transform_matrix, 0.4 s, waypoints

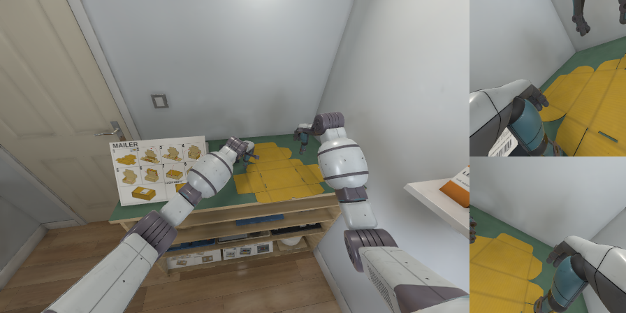R 792 -494 1045, 14 -3 -99, 97 -21 15, 86, tips 22 5 154, 30 111 155, 6 113 154. L 847 -224 940, 22 -12 -97, -84 48 -25, 90, tips 21 -3 153, 30 -113 155, 6 -113 155. Base. Camera 150 -16 1529, 77 -14 -62, -18 -98 0
right matrix: 0.216 0.966 0.142 0.792 0.976 -0.213 -0.035 -0.494 -0.003 0.147 -0.989 1.045; gripper: 0.086; thumb: 0.022 0.005 0.154; index: 0.030 0.111 0.155; middle: 0.006 0.113 0.154
left matrix: -0.498 -0.840 0.217 0.847 -0.867 0.484 -0.119 -0.224 -0.005 -0.248 -0.969 0.940; gripper: 0.090; thumb: 0.021 -0.003 0.153; index: 0.030 -0.113 0.155; middle: 0.006 -0.113 0.155
base: 0.000 0.000 0.000

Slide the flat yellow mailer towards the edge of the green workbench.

right matrix: 0.311 0.925 0.217 0.844 0.950 -0.303 -0.073 -0.581 -0.002 0.229 -0.973 0.987; gripper: 0.090; thumb: 0.022 0.002 0.153; index: 0.030 0.113 0.155; middle: 0.006 0.114 0.154
left matrix: -0.498 -0.840 0.217 0.847 -0.867 0.483 -0.119 -0.224 -0.005 -0.247 -0.969 0.940; thumb: 0.021 -0.002 0.153
